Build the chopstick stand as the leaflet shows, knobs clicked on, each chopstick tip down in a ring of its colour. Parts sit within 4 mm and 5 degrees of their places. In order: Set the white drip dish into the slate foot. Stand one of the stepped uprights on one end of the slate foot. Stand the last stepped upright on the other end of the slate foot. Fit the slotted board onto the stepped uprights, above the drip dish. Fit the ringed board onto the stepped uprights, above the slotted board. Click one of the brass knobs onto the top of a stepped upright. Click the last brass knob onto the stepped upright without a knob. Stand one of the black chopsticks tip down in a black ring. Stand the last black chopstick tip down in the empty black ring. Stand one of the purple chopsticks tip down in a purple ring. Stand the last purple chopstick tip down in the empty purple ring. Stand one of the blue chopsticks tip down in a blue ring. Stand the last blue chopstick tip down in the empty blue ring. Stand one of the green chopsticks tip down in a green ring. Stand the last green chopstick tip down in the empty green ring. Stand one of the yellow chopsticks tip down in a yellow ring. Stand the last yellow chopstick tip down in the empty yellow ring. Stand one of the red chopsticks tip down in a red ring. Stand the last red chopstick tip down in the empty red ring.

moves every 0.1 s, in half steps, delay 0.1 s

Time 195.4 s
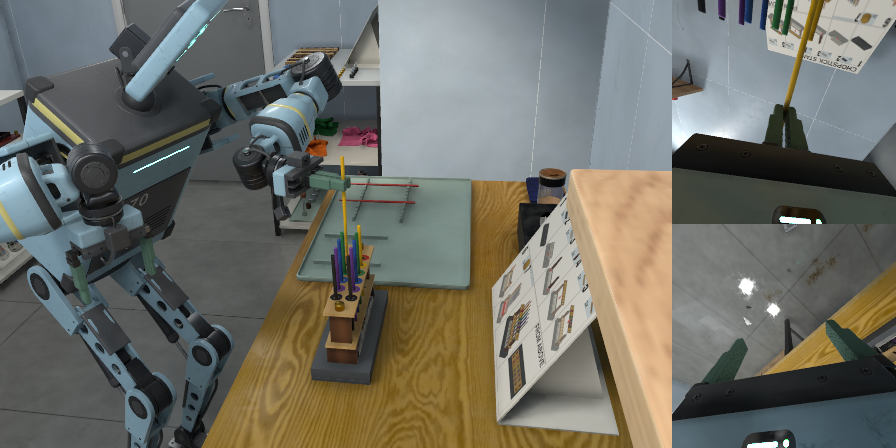C527 R401647493500600500571500570110e331612467 L500624537586500448552499586005e485596630

L502510499
L501512502
L501516502
L500524500
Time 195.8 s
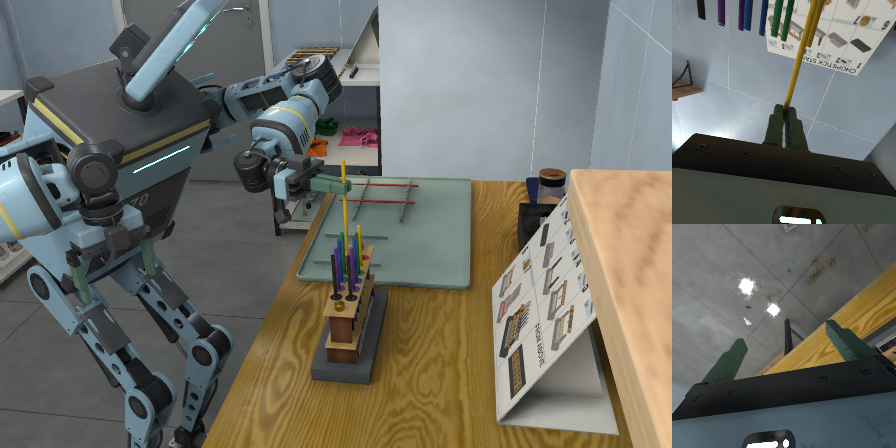C527 R401647493500600500571500570110e331612467 L500626536586500448552499586005e485597630

L500536500
L500548500e502526486
L500554500e500526484
L500554500e503532488
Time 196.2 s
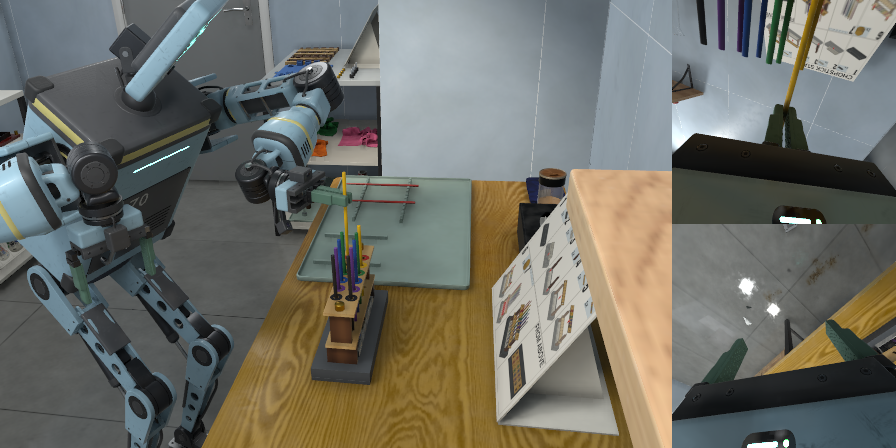C527 R401647493500600500571500570110e331612467 L500632537586500448552500586005e486601628

L501550502e503528490
L500544500
L500550500
L502556499e499534486
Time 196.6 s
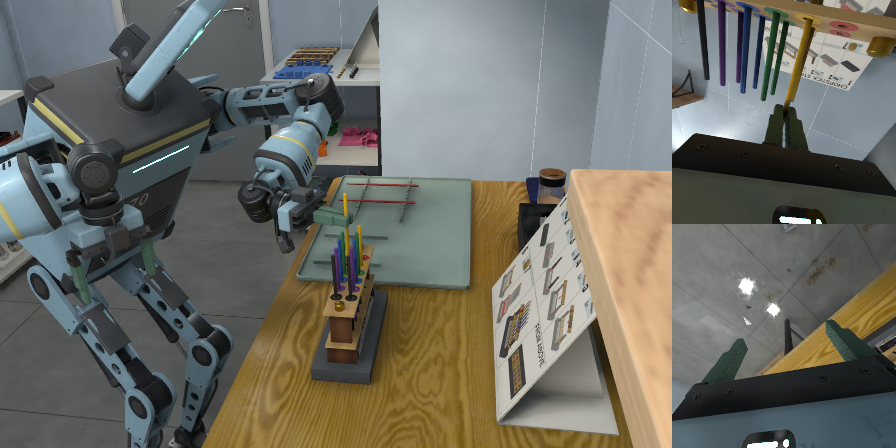C527 R401647493500600500571500570110e331612467 L500643537586500448552500586005e486608626

L503556500
L500550500
L500540500
L500528500499500498500
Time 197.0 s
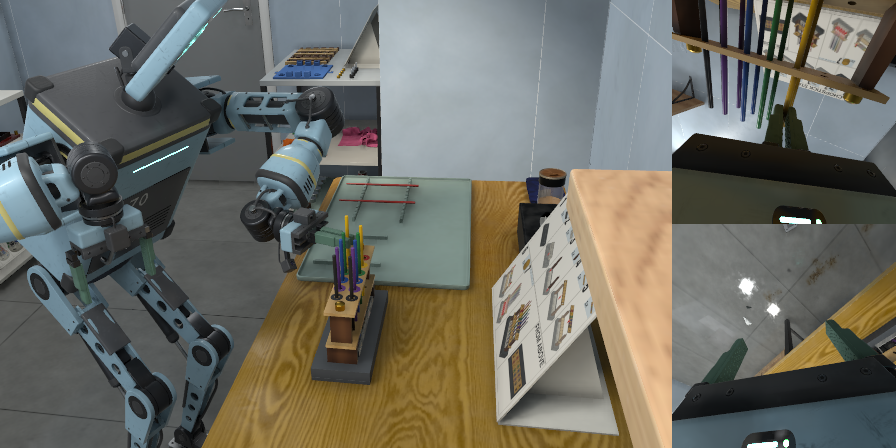C527 R401647493500600500571500570110e331612467 L500655537586500448552500586005e486615623

L501514502
hold
hold
hold
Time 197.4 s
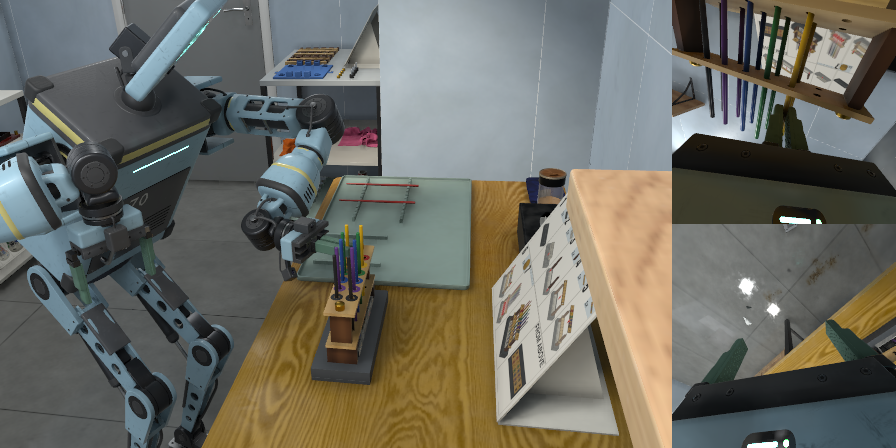C527 R401647493500600500571500570110e331612467 L500659537586499448552500586005e486618623

hold
hold
hold
L500500500500500500512
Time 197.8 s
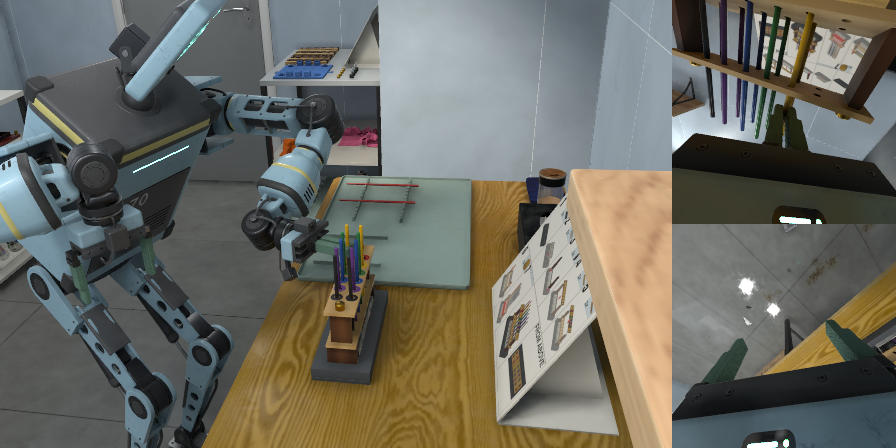C527 R401647493500600500571500570110e331612467 L500659537585499448552500585005e486618623

hold
hold
hold
L493500503e499494498
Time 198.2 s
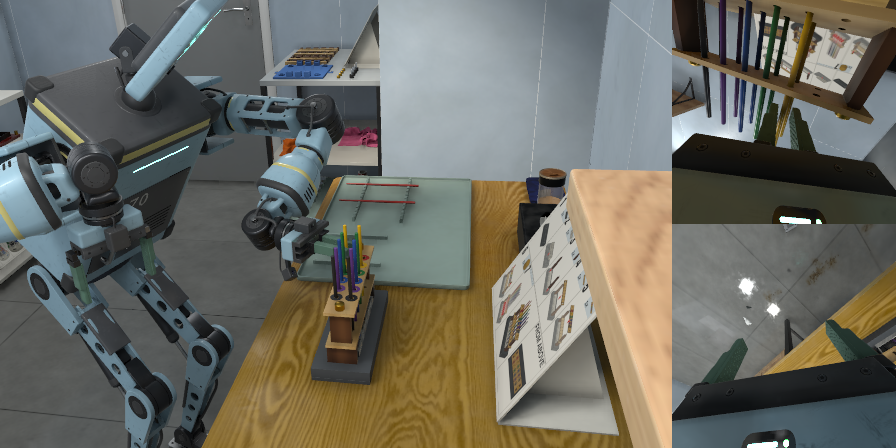C527 R401647493500600500571500570110e331612467 L500659537586500448552500586017e486618623

L480500511e499494498
L472498530502500503500e503490507
L477494554506498511500e513484533
L499490575508496519500e523472564
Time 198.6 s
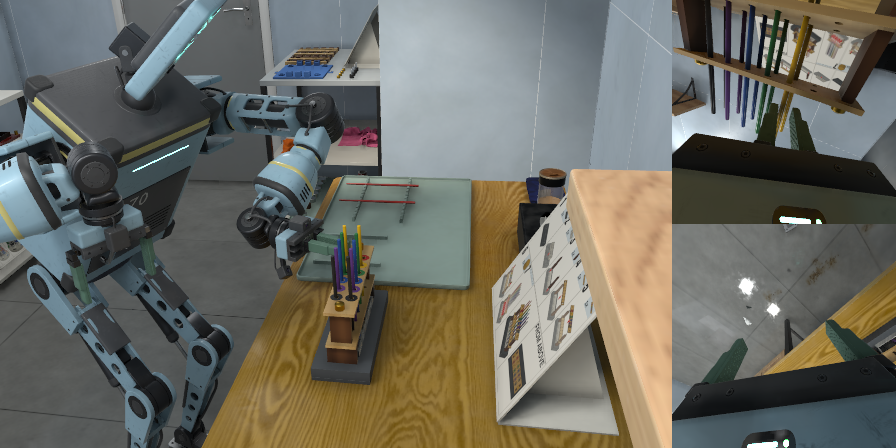C527 R401647493500600500571500570110e331612467 L497659538585500448552500585017e486617623

L529490587508494527500e529468597
L548504592512494531500e527470614
L554514593513494533500e521474619
Re500504500 L552526594513494536500e511482619
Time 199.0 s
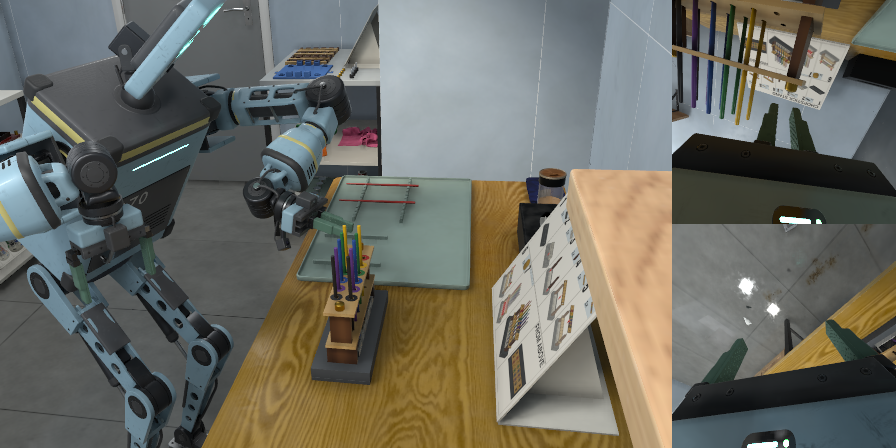C527 R401647493500600500571500570110e331612467 L501658557585520452549503587017e491611642

L552526591512492534500e500482615
Re497498500 L551534592513492533500e493490613
L551534592513494533500e485492609
L549532594512494534500e478492607
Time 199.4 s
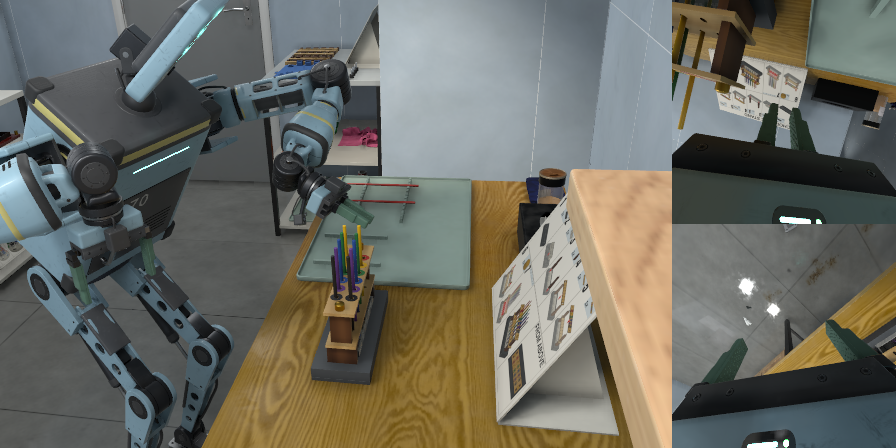C527 R401647493500600500571500570110e331612467 L512664578580545460543505590017e492608667

L545534595512494534500
L542532594513494533500
L536534597512494531500e468520585
L533532599512494531500e465526582
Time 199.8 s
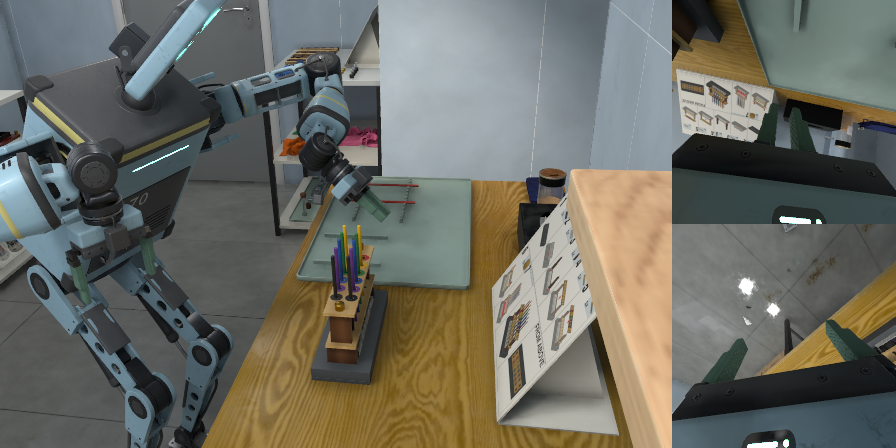C527 R401647493500600500571500570110e331611467 L523671598567567468537506593017e486607688

L527534601512494531500
L523532602512494531500
L517532602512494531500
L514530604512494531500
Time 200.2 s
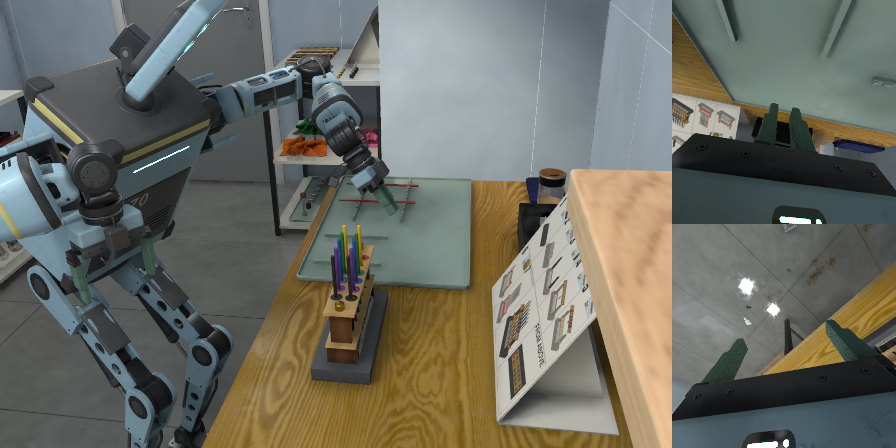C527 R401647493500600500571500570110e331612467 L529678620551583478531506595017e479612704

L510530605511494530500
L507530605511494530500
L507530605512496528500
L507528605511496527500
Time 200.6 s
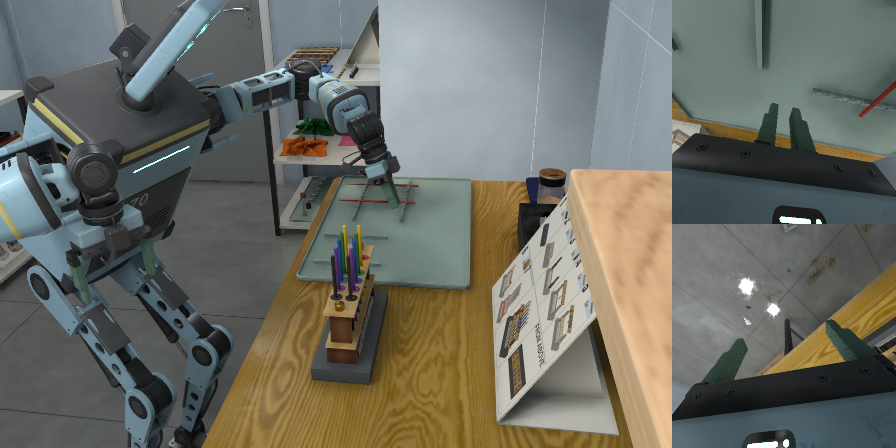C527 R401647493500600500571500570110e331612467 L531685643532594487526504597017e472616713

L507528605511494527500
L507526602511494527497
L507524592510496525500
L506520575509496521500
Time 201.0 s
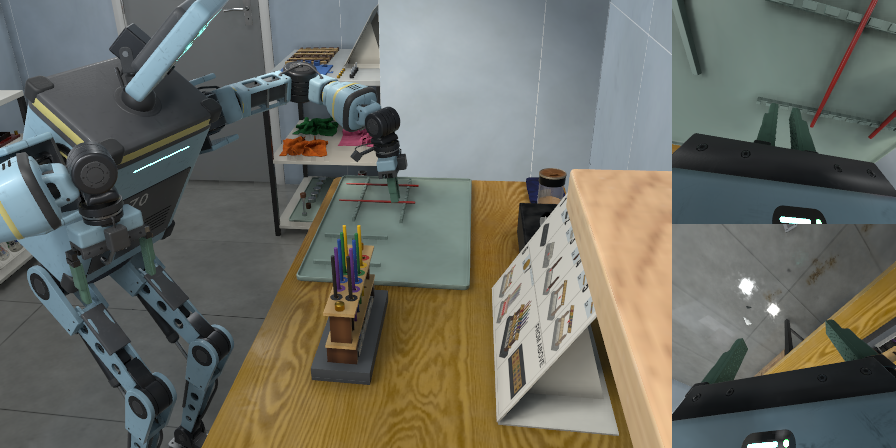C527 R401647493500600500571500570110e331612467 L533691666513599496521501598014e468619717

L503512552507496515500
L502506532505498509500
hold
hold
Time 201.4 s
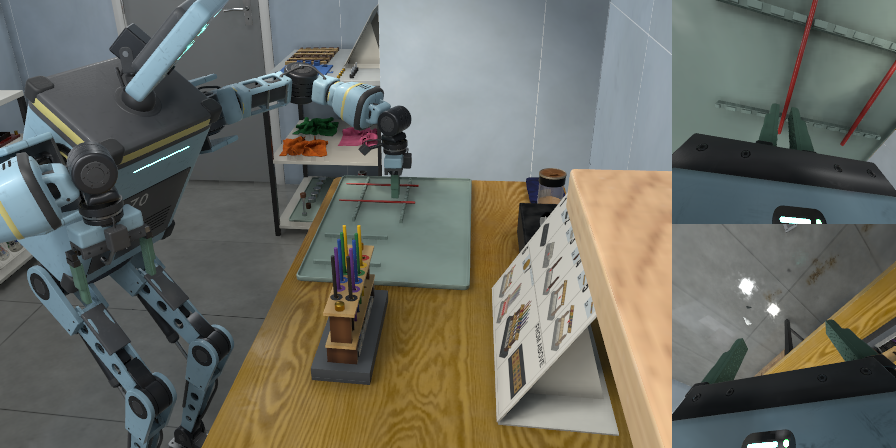C527 R401647493500600500571500570110e331612467 L534694678500600501519499598014e469620717

hold
hold
L500512500
L500522500
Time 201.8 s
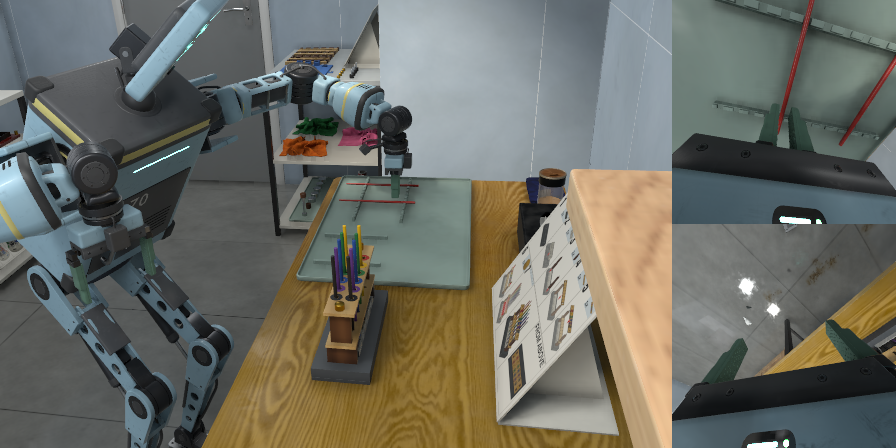C527 R401647493500600500571500570110e331612467 L534694679500600501519499598014e469620716

L501528502
L502526499
L502520499
L500514500
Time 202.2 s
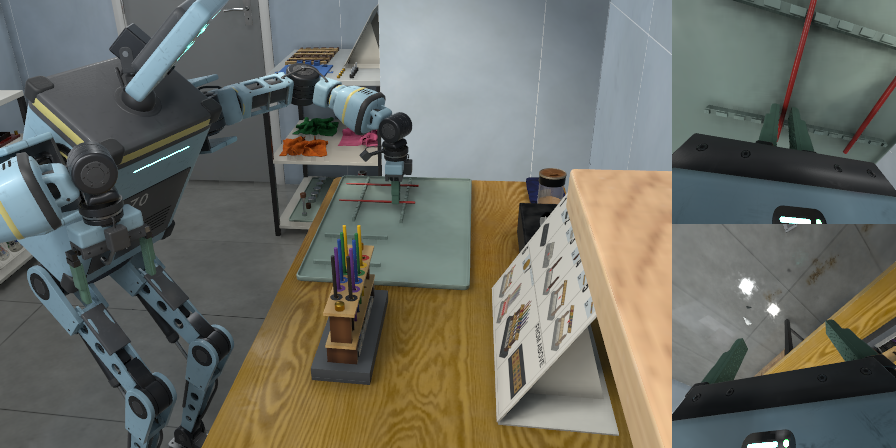C527 R401647493500600500571500570110e331612467 L534699679500600501519499598014e470620715

hold
hold
hold
L500500500500500500485
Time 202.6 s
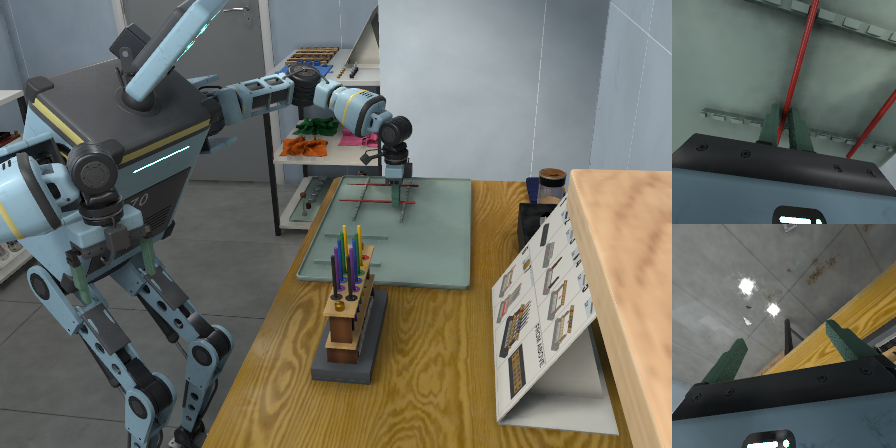C527 R401647493500600500571500570110e331612467 L534701679500600501519499598014e470621715

hold
L500500500
hold
L500492500
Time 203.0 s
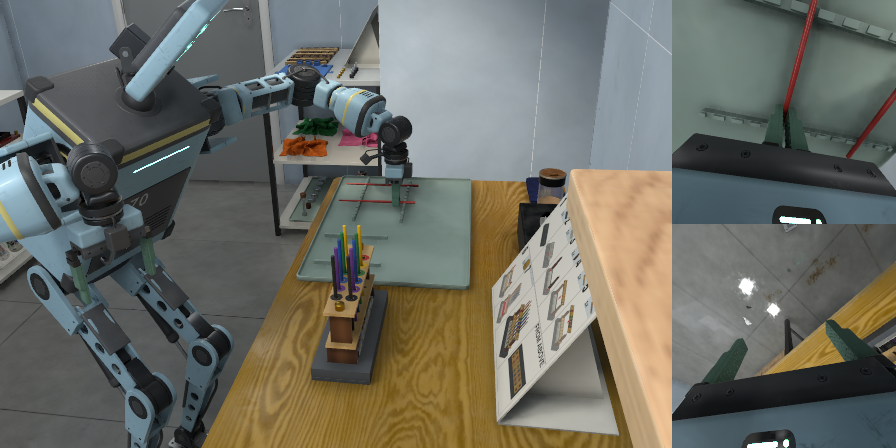C527 R401647493500600500571500570110e331612467 L534701679500600501519498598005e470621715

L500476500
L498454491499500498500
L496436475497502493500
L493428452494504487500
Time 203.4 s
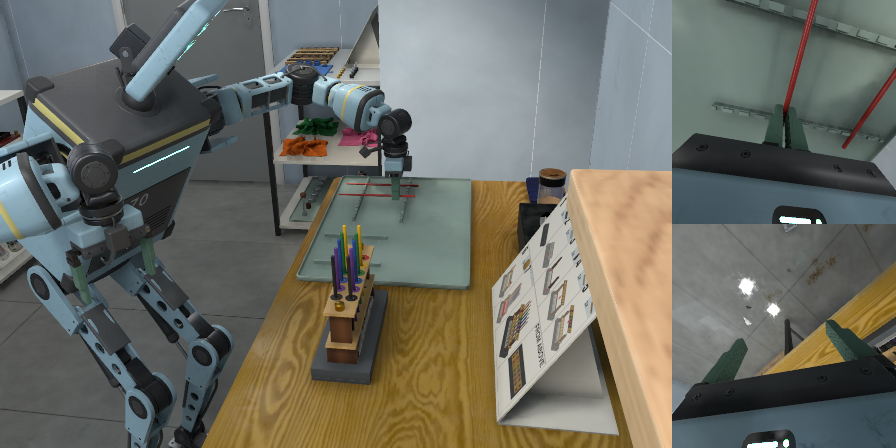C527 R401647493500600500571500570110e331612467 L534694677502600501519499598005e469620716

L492430429492504481500
L491436415493504478500
L489440409490504475500
L489442406490506475500
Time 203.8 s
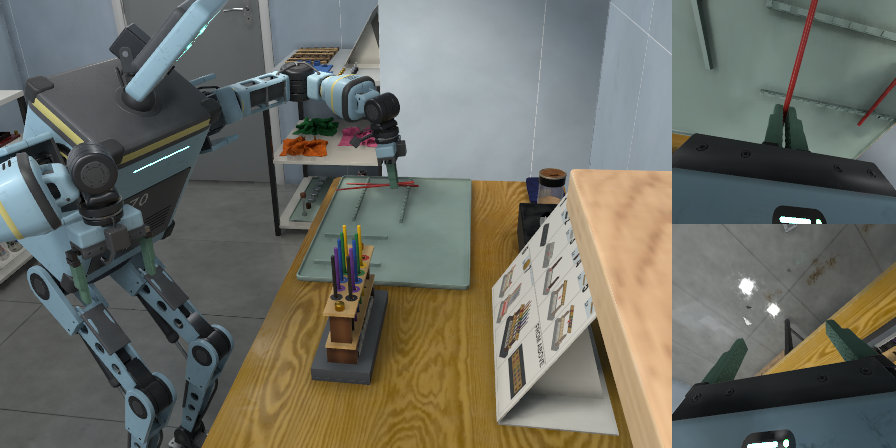C527 R401647493500600500571500570110e331612467 L532679661517598495522501598005e467619718

L489444406490506475500
L489442406490506475500e515478480
L490442408489504473500
L490440408489504473500
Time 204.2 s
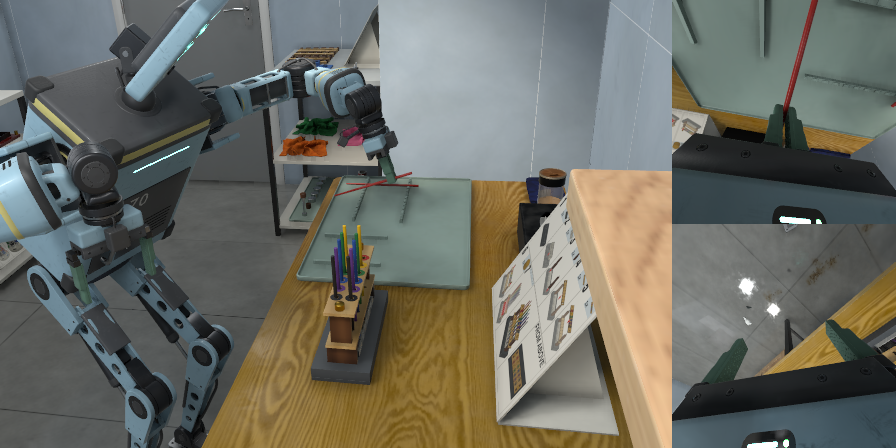C527 R401647493500600500571500570110e331612467 L530667641535593487527504596005e470616716

L488442408490506475500
L488442408489506473500
L488442408489506473500e528472458
L486440406488506472500e528468452
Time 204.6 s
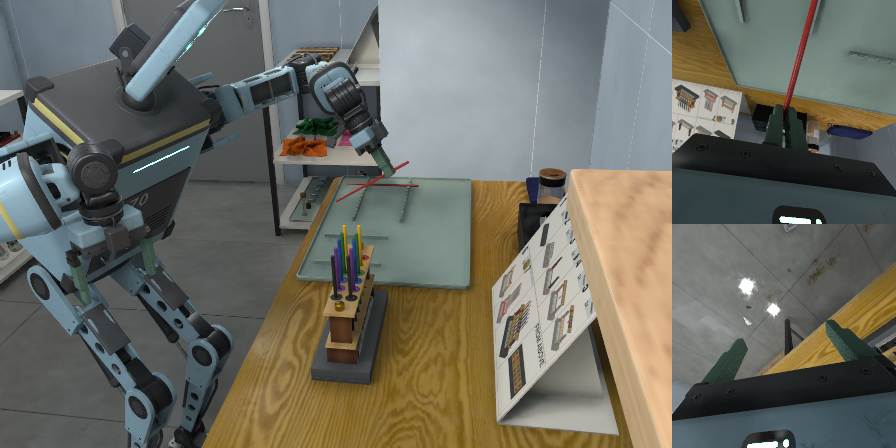C527 R401647493500600500571500570110e331612467 L527655623550584479531506595005e475611709

L485438407489506470500e527464448
L483438408489506470500
L482438407489506470500
L480438408488506469500
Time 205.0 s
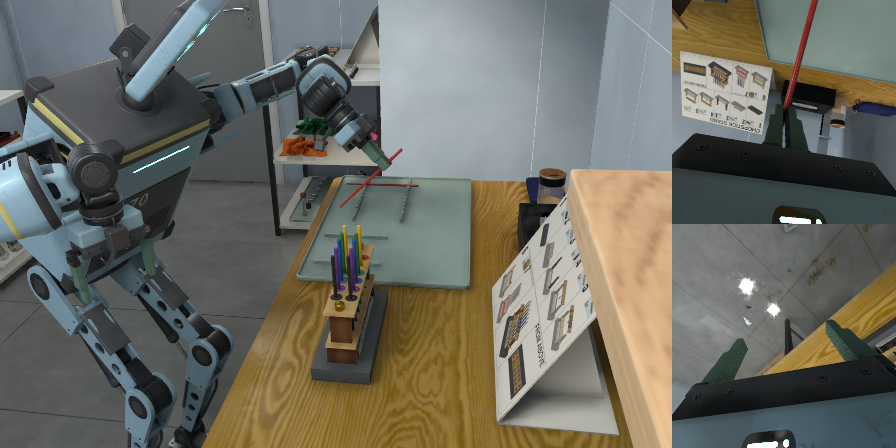C527 R401647493500600500571500570110e331612467 L524640600567567469537506593005e481603697

L479438409488506469500e521468427
L478438408487506467500e518468427
L478438408487506467500e515472416
L476444406487506467500e513480410
